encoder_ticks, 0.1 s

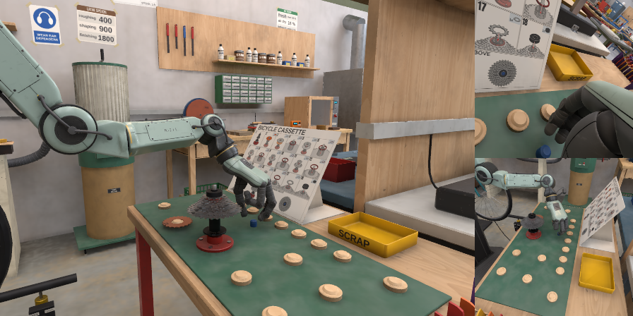R joints -20 28 65 -31 -73 59, 724 142 41, 0 0 -100, 82 -57 0, 32, tips 19 31 148, 31 82 150, 8 82 150, -13 48 79. Torso joints 780. Base. Camera 456 -625 340, 27 95 -18, 96 -28 0
1818,2369,2791,1697,1219,2716,32,19,31,148,31,82,150,8,82,150,-13,48,79,780,0,0,2048

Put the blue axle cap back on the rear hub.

1819,2367,2777,1695,1233,2724,33,19,30,148,31,82,150,8,82,150,-13,48,80,780,0,0,2048
